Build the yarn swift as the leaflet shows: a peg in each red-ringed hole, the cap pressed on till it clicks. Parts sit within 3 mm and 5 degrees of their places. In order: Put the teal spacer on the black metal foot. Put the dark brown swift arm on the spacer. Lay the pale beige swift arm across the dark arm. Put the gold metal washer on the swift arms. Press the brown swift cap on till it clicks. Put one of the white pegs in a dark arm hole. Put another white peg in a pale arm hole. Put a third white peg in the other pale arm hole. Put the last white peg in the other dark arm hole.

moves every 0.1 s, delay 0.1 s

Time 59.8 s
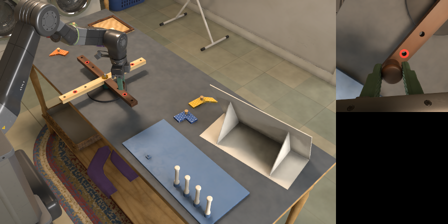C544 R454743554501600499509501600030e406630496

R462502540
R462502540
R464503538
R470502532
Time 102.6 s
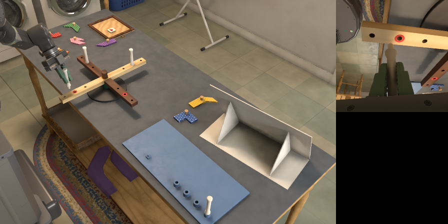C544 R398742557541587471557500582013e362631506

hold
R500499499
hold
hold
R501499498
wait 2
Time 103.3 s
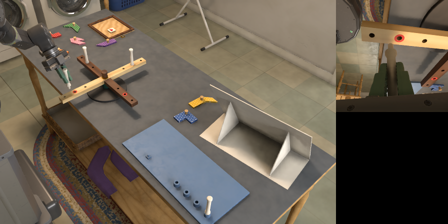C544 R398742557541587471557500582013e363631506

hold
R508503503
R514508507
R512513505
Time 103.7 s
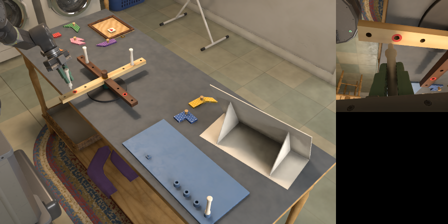C544 R401744559541587471558500582013e364633508

R504515501
R500513499
R500511499
R500510499
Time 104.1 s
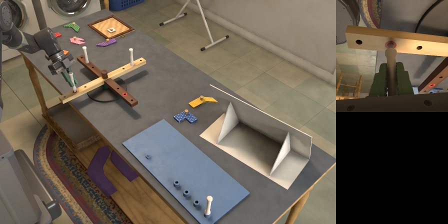C544 R402750560541587471557500582013e365637510

R500509499
R500506498
hold
hold
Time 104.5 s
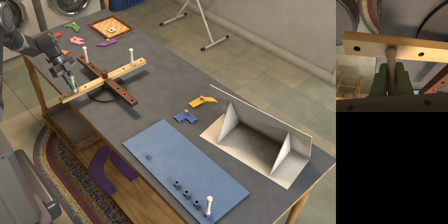C544 R403753560541587471557500582013e365639511

hold
R500499499500500500525
hold
hold
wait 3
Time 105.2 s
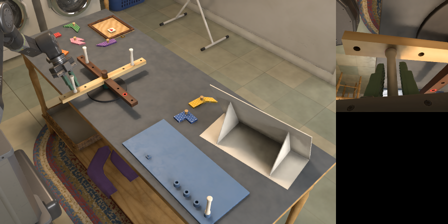C544 R403753560541587471557500582038e365639511

hold
hold
R497485501
R494469502
R494455501
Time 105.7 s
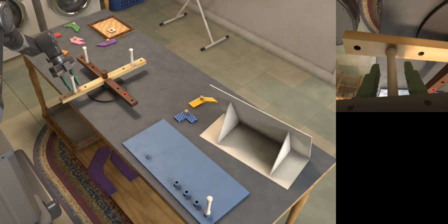C544 R402749560541587471557500582038e364635509

R496448499
R503446492
R511450483
R522461473
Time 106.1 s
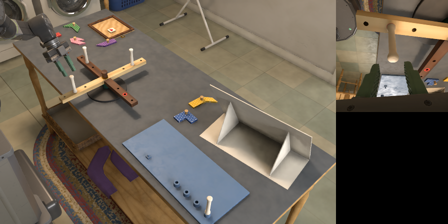C544 R402728559541587472557500582038e365622499

R530474465
R536488460
R537497459
R537504459
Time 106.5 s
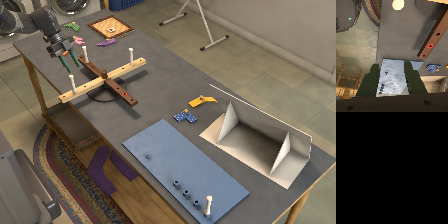C544 R418719542540587471557500582038e373612488

R537507459
R538508459
R538509459
R537509459
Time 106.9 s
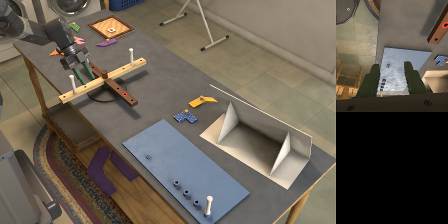C544 R432722526540587471557500582038e382608482

R537509459
R537508460
R537509460
R537509460
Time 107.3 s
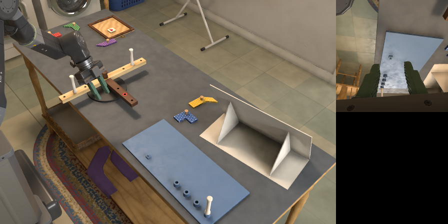C544 R449726509540587471557500582038e392606476

R537509459
R537509459
R537509460
R537509460500500499500
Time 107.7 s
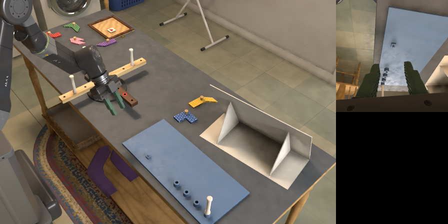C544 R466730491540587471557500582038e404606470

R536509460
R536509460
R537508461
R537509461
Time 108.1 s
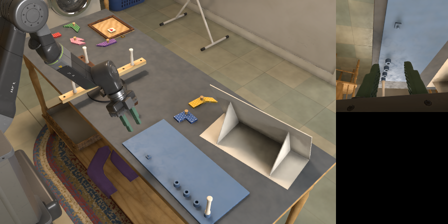C544 R482735474540587471557500582038e416609463

R537509460
R537508460
R537508460
R537509461
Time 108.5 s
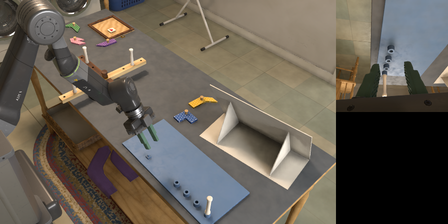C544 R499739456540587471557500582038e429613454

R536509461
R536508461
R537508461
R537509461
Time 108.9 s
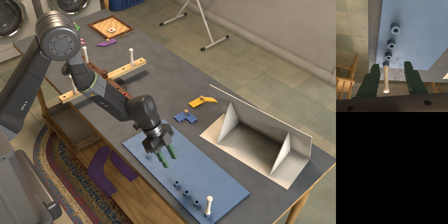C544 R515743439540587471557500582038e441619444

R537509461
R536508461
R535509463
R527512471
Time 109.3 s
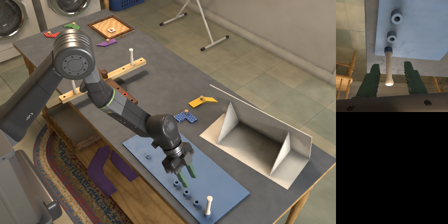C544 R532748422540587472557500582038e451628435

R518513480
R508508491
hold
R499499501
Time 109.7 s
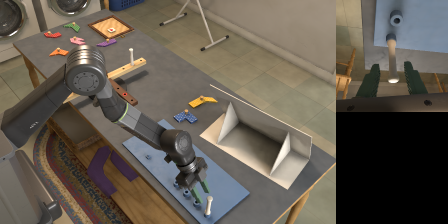C544 R539752414541587471557500582038e455633432

hold
R499501499
R502507497
R506514495
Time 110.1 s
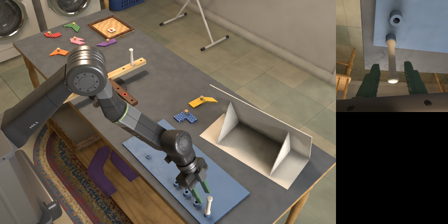C544 R540753414541587471557500582038e456634432

R509519494
R509522493
R508520493
R507516494
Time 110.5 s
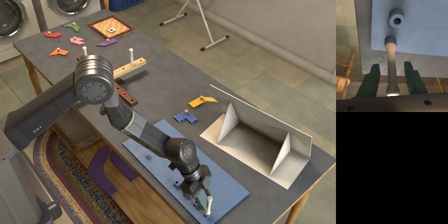C544 R544762411541587471557500582038e461642431

R503508497
R500502500
hold
R498499500500500500462
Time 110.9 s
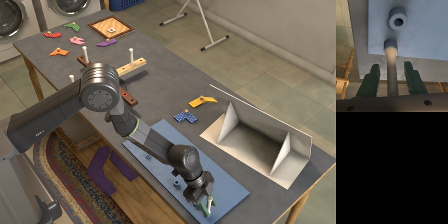C544 R545766410541587471557500582038e463645430

hold
R499499500
hold
hold
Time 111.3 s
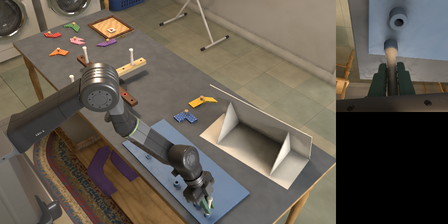C544 R546766410541587471557500582013e463645430

hold
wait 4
R497499501
hold
hold
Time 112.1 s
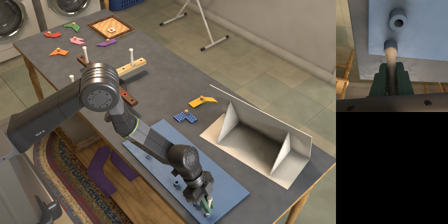C544 R545765410541587471557500582013e462645430

hold
R498489501
R498478501
R497466502
R496459504
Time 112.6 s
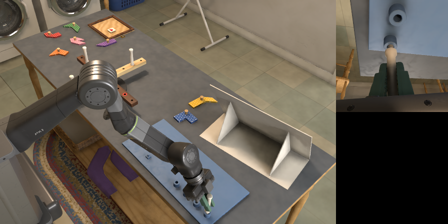C544 R545759411541587472557500582013e459639431

R492455511
R486455520
R480463531
R474474539
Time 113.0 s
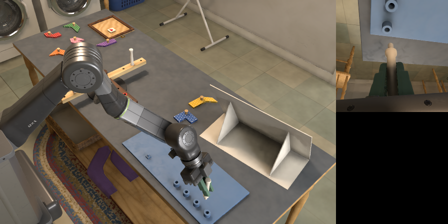C544 R541741417541587472557500582013e449625435

R472487544
R470495546
R470499546
R470500547
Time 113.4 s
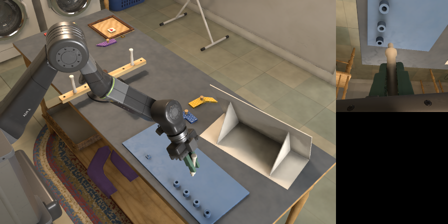C544 R529736437541587471557500582013e440619445

R470501547
R469501547
R469501546
R470501547
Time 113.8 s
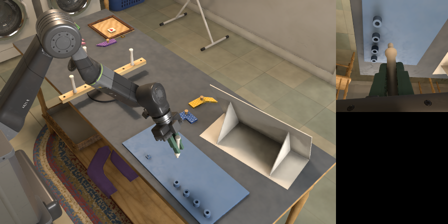C544 R516736457541587471557500582013e433617456

R470500547
R470500547
R470501546
R470501546
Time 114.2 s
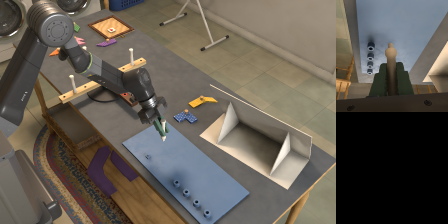C544 R503737478541587471557500582013e425617468

R470501547
R470501547
R470501547
R470500546
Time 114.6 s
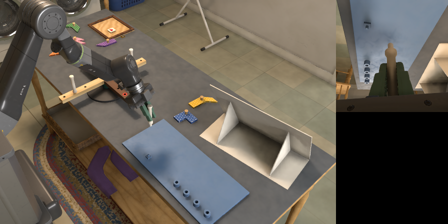C544 R490737498541587471557500582013e417619479

R470500546
R470501546
R470501546
R470501546
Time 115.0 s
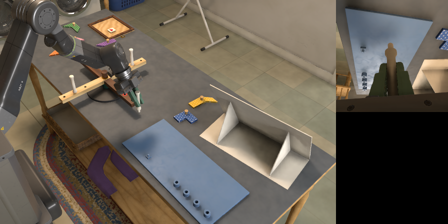C544 R477738519541587471557500582013e408623489

R470500546
R470501546
R471501546
R472502543
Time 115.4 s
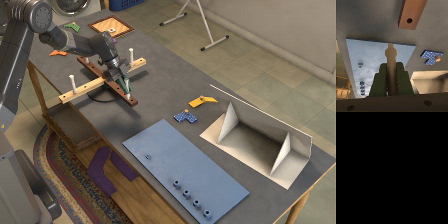C544 R464738539541587471558500582013e400630499

R478507534
R485512522
R493509510
R498502502
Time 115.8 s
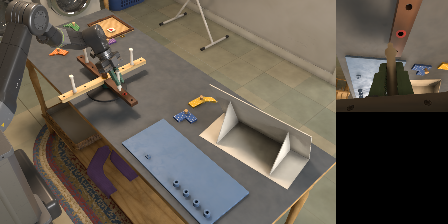C544 R456742553541587471557500582013e396637506

hold
hold
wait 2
R501499498
hold
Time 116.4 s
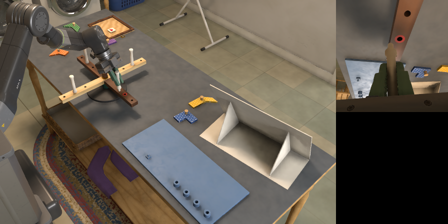C544 R456742553541587471557500582013e396637505

hold
hold
R508503503
R516507506
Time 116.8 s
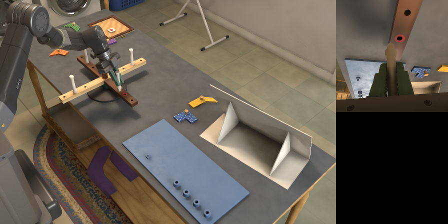C544 R457743554541587471557500582013e397638506

R514512505
R506515501
R500514499
R499511499
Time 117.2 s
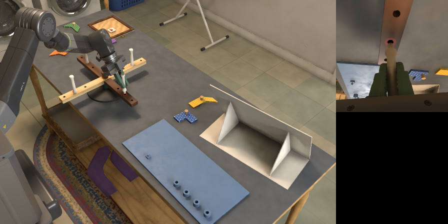C544 R461749555541587471558500582013e399644508

R500511499
R500511500
R499506500
hold
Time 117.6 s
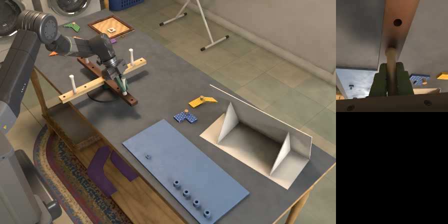C544 R461753555541587471557500582013e400646510

hold
R500499499
hold
R500499499500500500525
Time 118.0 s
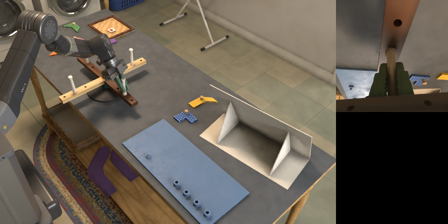C544 R461753555541587471557500582013e400646510

hold
hold
hold
hold
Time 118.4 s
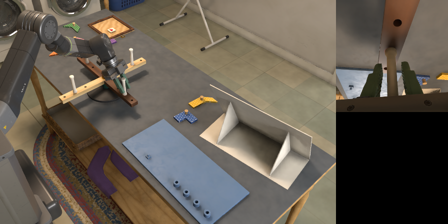C544 R461753555541587471557500582038e400646510

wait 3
R494488503
R488476507
R483464510
R481458509500500500513
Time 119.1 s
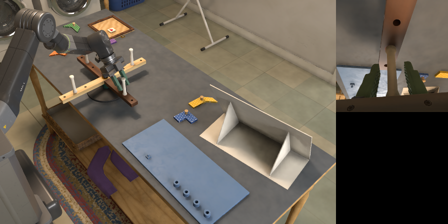C544 R458747557541587471557500582038e396642508

R480454502
R481454491500501500532
R482455481
R484459476500500500511
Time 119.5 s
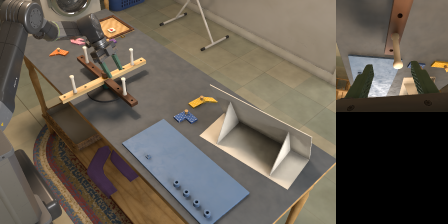C544 R449727557541587471558500582070e390628501

R488466477
R491475482
R495487490
hold
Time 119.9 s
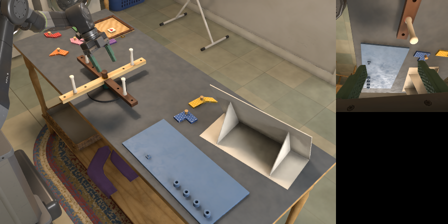C544 R445714549541587472557500582080e386618493

hold
hold
hold
hold
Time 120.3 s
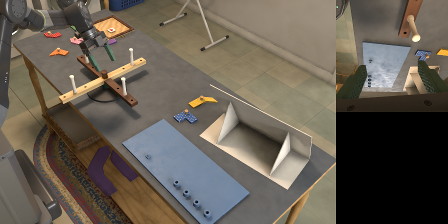C544 R445714548541587471558500582080e386618493

hold
hold
hold
hold
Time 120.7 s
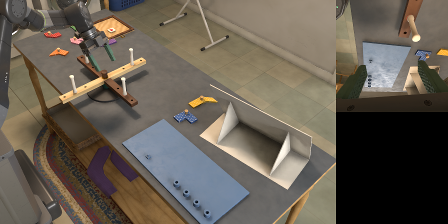C544 R445714548541587471558500582080e386618493

hold
hold
hold
hold
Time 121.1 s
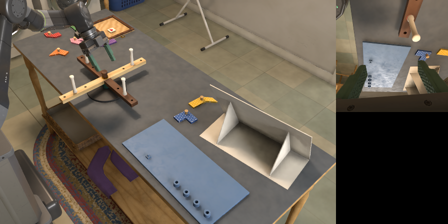C544 R445714548541587471558500582080e386618493

done
